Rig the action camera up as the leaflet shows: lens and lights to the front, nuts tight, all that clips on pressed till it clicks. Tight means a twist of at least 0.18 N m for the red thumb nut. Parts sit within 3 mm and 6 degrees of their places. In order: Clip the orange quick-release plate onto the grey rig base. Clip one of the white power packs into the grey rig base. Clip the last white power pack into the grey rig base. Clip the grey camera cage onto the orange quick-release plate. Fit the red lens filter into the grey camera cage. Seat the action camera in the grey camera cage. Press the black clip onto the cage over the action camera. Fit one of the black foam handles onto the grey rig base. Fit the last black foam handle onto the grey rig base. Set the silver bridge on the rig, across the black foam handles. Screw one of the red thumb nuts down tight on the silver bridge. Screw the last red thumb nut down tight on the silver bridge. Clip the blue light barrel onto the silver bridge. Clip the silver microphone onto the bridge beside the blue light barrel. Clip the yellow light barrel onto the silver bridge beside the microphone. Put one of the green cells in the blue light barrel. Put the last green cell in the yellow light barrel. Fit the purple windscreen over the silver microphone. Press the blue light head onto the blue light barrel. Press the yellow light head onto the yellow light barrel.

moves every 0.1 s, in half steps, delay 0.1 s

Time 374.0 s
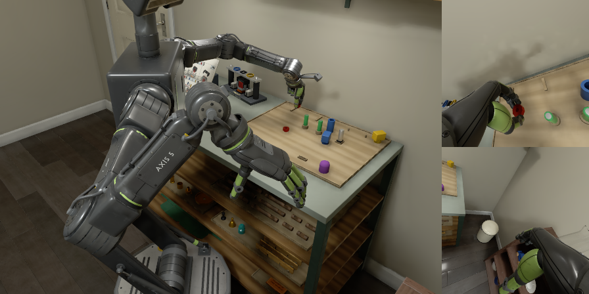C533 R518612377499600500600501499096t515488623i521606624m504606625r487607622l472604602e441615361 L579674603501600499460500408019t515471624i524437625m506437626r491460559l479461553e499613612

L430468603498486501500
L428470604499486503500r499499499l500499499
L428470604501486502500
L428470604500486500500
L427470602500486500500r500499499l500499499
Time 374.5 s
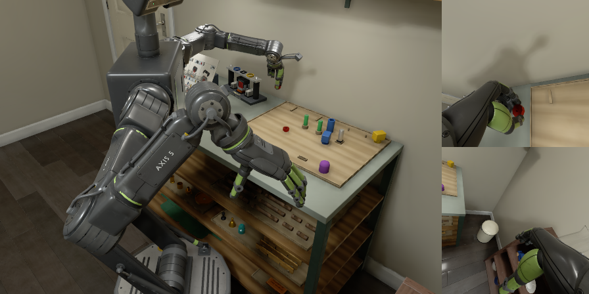C533 R518612377499600500600501499096t515488623i521606624m504606625r487607622l472604602e441615361 L560665631500600499473500404019t515471624i524437625m506437626r490459557l479459551e478607623

L429468601500486500500
L428468604500486500500
L428470604500486500500r500498499
L427470602501484502500
L427470602503484501500
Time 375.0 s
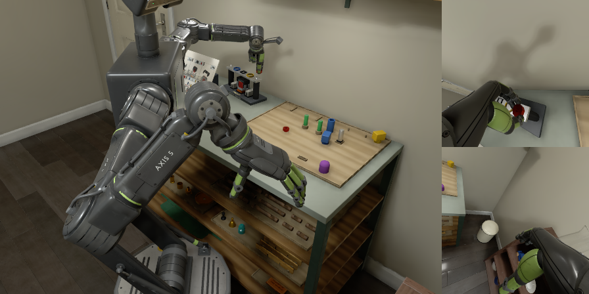C533 R518612378499600500600501499096t515488623i521606624m504606625r487607622l472604602e441615361 L541657660500600499486499401019t515471624i524437625m506437626r490458556l478458551e460602627

L429468601502486499500
L429468601500486500500
L429470601500486500500
L431474600502486499500
L434482594503486501500
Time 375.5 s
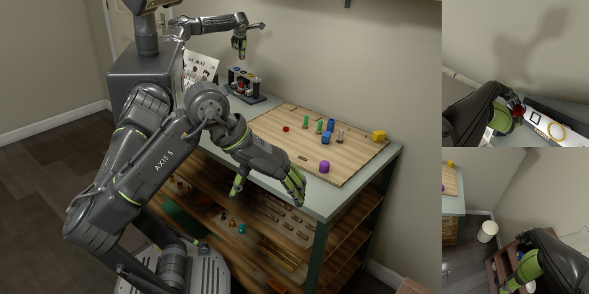C533 R518612378499600500600501499096t515488623i521606624m504606625r487607622l472604602e441615361 L519648691500600499501499400019t515471624i524437625m506437626r490457555l478458550e452600628

L451514569503490501500
L472546541502494499500
L488556519
L498550504
L502528499
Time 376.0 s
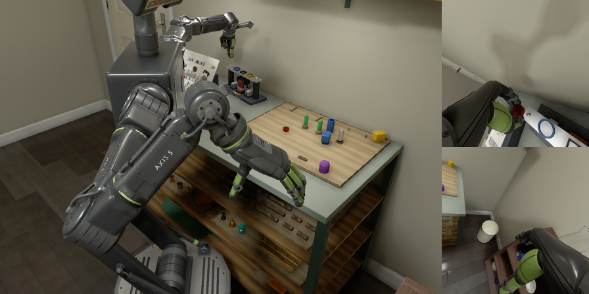C533 R518612378499600500600501499096t515488623i521606624m504606625r487607622l472604602e441615361 L509655705501600499508499400019t515471624i524437625m506437626r490457555l478458550e455601628

hold
hold
hold
L501498497
hold
L501504497
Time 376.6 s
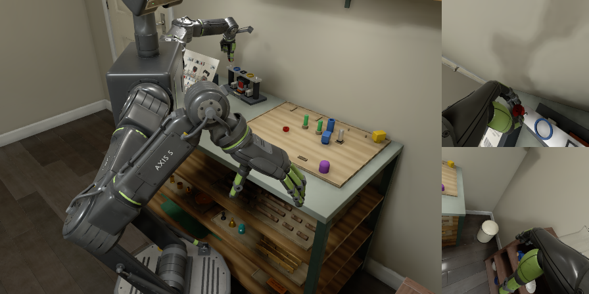C533 R518612378499600500600501499096t515488623i521606624m504606625r487607622l472604602e441615361 L510659705501600500508500400019t515471624i524437625m506437626r490457555l478458550e455601628

L501512494
L501514494
L501512497
L499510498
L499510498
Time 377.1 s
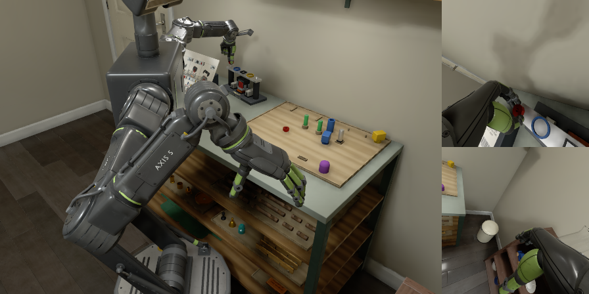C533 R518612378499600500600501499096t515488623i521606624m504606625r487607622l472604602e441615361 L510663704501600500508500400019t515471624i524437625m506437626r490457555l478458550e455602628

hold
L502500499
hold
hold
hold
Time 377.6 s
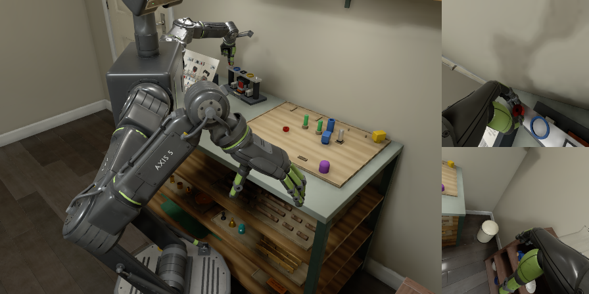C533 R518612378499600500600501499096t515488623i521606624m504606625r487607622l472604602e441615361 L510664704501600500508500400019t515471624i524437625m506437626r490457555l478458550e456602628

hold
L501496497
L502496496
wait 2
L502502496
L503506498501500502500t500486496i499507498m500509496
Lt500495499i500502499m500503499
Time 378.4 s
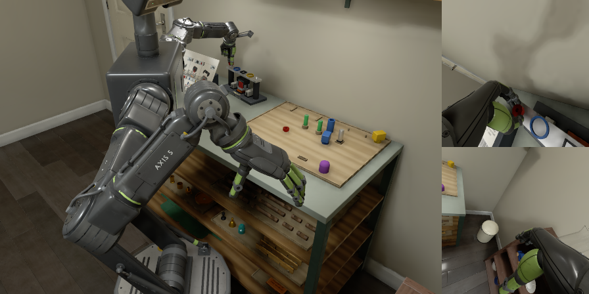C533 R518612378499600500600501499096t515488623i521606624m504606625r487607622l472604602e441615361 L510664704501600500508500400019t515471624i523437625m506436626r490457555l478458550e456602628

Lt500501500i500499500m500499500
Lt501503500i500496500m500497500
Lt501504500i500496500m500496500
hold
Lt500501500
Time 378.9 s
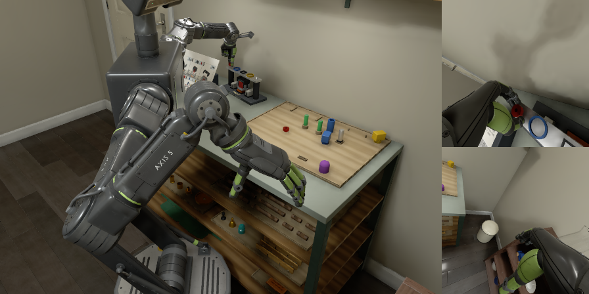C533 R518612378499600500600501499096t515488623i521606624m504606625r487607622l472604602e441615361 L510665704500600500508500400027t515475624i524433625m506432626r490457555l478458550e457602628

Li500499500m500499500r500502502l500501502
L495498496r500501504l500501503
L479498485i500499500r500502507l501502506
L471496476l500500504
L515496486498490501500m500501499r500500503l500500502
L563498503498482501500i498507499r500500502l500500502
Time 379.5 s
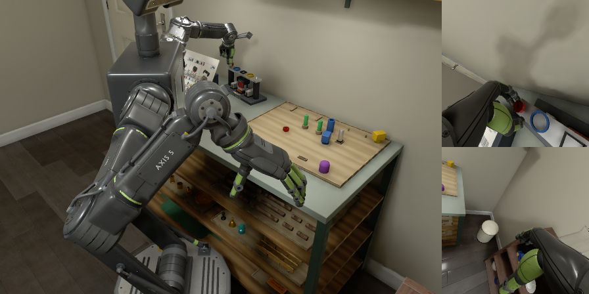C533 R518612378499600500600501499096t515488623i521606624m504606625r487607622l472604602e442615361 L507665702500600500509500400032t515475624i525425626m506431626r490459562l478460556e454601628

L561500526500482500500i499508499r500500502
L519500538500486500500i500503500
L464498522i500500501r500501501l501500501
L428496498i500498500r500501501
L434494473502498499500i500499500r500501501l500500501
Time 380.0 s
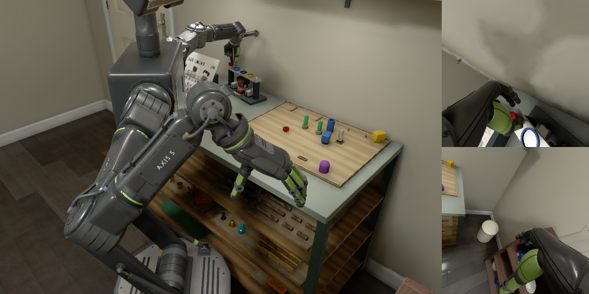C533 R519612378499600500600501499096t515488623i521606624m504606625r487607622l472604602e441615361 L513665707500600499521500402028t515475624i524432625m506431625r490459564l478460558e467606626

L465494456l500501501
L525498465r500500501
L577500494
L579502521
L543504539i500505499m500501500
